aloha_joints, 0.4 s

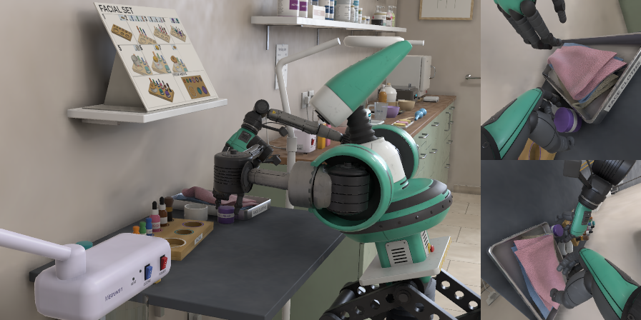R joints 100 66 -64 88 -72 80 95, 606 -321 907, 45 -11 -89, -11 98 -18, 36, tips 15 21 124, 21 72 125, 4 73 125, -12 72 122, -27 75 109. L joints 109 -2 -89 84 52 -84 61, 552 -156 825, 8 20 -98, -92 38 0, 44, tips 15 -7 124, 15 -87 125, 7 -44 74, -10 -40 66, -22 -39 60. Torso joints 112. Base. Camera -240 1652 1343, 38 -91 -18, -92 -39 2
[1.899, -0.031, -1.555, 1.460, 0.915, -1.466, 1.057, 0.45, 0.015, -0.007, 0.124, 0.015, -0.087, 0.125, 0.007, -0.044, 0.074, -0.010, -0.040, 0.066, -0.022, -0.039, 0.060, 1.754, 1.161, -1.123, 1.534, -1.256, 1.403, 1.650, 0.38, 0.015, 0.021, 0.124, 0.021, 0.072, 0.125, 0.004, 0.073, 0.125, -0.012, 0.072, 0.122, -0.027, 0.075, 0.109, 0.112, 0.000, 0.000, 0.000]

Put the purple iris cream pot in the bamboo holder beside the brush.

[1.897, -0.031, -1.557, 1.459, 0.913, -1.464, 1.058, 0.43, 0.015, -0.010, 0.124, 0.015, -0.084, 0.125, 0.007, -0.044, 0.074, -0.010, -0.040, 0.066, -0.021, -0.039, 0.059, 1.756, 1.160, -1.123, 1.530, -1.254, 1.414, 1.651, 0.38, 0.015, 0.020, 0.124, 0.021, 0.072, 0.125, 0.004, 0.073, 0.125, -0.012, 0.073, 0.122, -0.027, 0.075, 0.109, 0.112, 0.000, 0.000, 0.000]
